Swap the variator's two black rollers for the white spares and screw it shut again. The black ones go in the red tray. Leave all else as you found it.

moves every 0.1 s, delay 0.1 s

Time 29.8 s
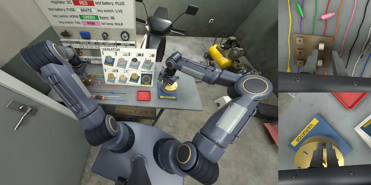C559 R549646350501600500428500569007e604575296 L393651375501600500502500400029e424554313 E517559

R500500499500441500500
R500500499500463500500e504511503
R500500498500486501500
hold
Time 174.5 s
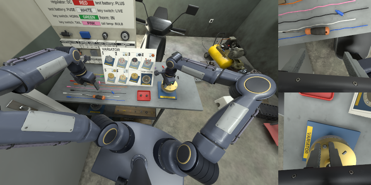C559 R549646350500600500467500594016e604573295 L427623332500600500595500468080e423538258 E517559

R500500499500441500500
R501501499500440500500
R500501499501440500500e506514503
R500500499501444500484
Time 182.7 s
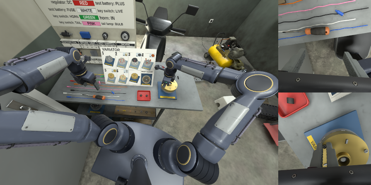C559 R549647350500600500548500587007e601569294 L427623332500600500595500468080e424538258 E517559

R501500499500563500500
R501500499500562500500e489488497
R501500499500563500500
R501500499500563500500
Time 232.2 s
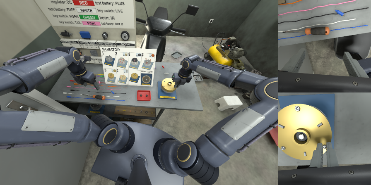C559 R572647349500600500599500487007e607563283 L427623332500600500595500468080e423538258 E517559

R501499499500563500500
R501499499500563500500e488489499
R501499499500563500500
R500499498500563500500
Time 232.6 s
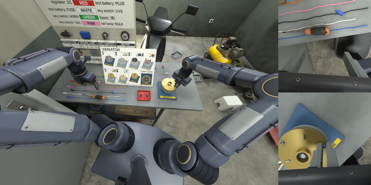C559 R572647349500600500551500414007e602558283 L427623332500600500595500468080e424538258 E517559

R500499498500563500500e486490500
R500499499500562500500
R500499499500559500500
R500499499500539500500
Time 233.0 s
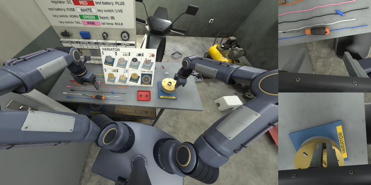C559 R572647349500600500476500403007e597554282 L427623332500600500595500468080e423538258 E517559

R500499499500515500500
hold
hold
R500499499500500500510
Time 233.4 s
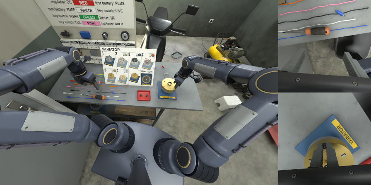C559 R572647349500600500435500424007e594552282 L427623332500600500595500468080e423538258 E517559

hold
hold
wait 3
R501498499
R500491499e502499497
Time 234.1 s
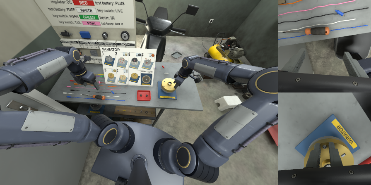C559 R572646349500600500435500424017e594552282 L427623332500600500595500468080e423538258 E517559

R499481499500497500540e502497494
R494474501501485499540
R489471504500470500540
R483471506500457500540
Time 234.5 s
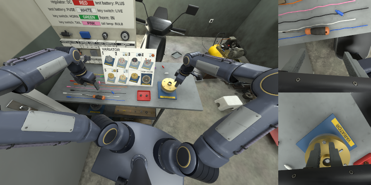C559 R571640349500600500442500418017e594551280 L427623332500600500595500468080e423538258 E517559

R479473507500449500540
R478474507500445500534e500506509
R479476507500447500500e501508511
R485482505500459500500e500507509
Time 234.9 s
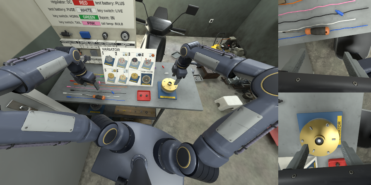C559 R563628352500600500507500400075e593552282 L427623332500600500595500468080e424538258 E517559

R490488503500473500500
R495494501500486500500
R498497500500495500500
hold
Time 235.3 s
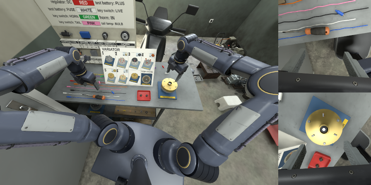C559 R558623354500600500548500412080e593553285 L427623332500600500595500468080e423538258 E517559

hold
hold
hold
hold
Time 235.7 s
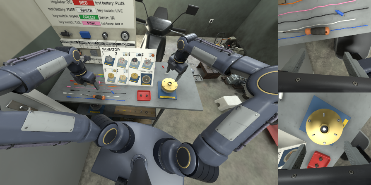C559 R558623354500600500550500413080e593553285 L427623332500600500595500468080e423538258 E517559

hold
hold
hold
hold
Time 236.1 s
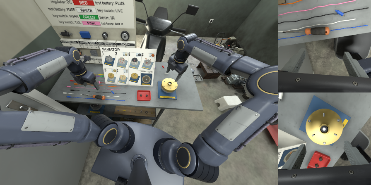C559 R558623354500600500550500413080e593553285 L427623332500600500595500468080e423538258 E517559

done
